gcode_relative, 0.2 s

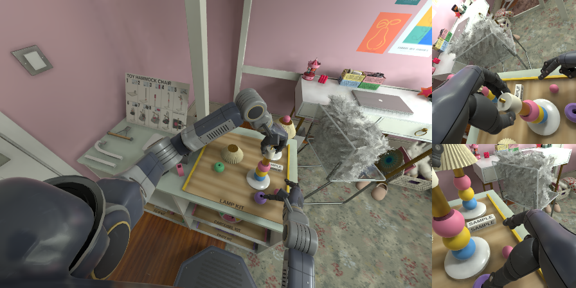R 432 -122 89, 50 45 -74, 73 -67 9, 96, tips 15 -12 123, 24 104 125, 6 106 125, -10 40 66, -22 39 60. L 499 -47 233, 0 0 -100, -54 84 0, 27, tips 15 -26 124, 23 -69 125, 6 -66 125, -10 -40 61, -21 -40 56. Base. Camera 95 37 678, 63 20 -75, 31 -95 1

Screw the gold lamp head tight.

T1 G91 G1 X0.0 Y0.0 Z0.0 A0.0 B0.0 C0.0 S95.9
T2 G91 G1 X-0.2 Y0.4 Z0.2 A-0.2 B-0.2 C-24.0 S12.6
T2 M100 (middle) 0.0 1.0 -0.7
T2 M100 (ring) 0.1 0.0 -2.3
T2 M100 (little) 0.0 -0.6 -1.4
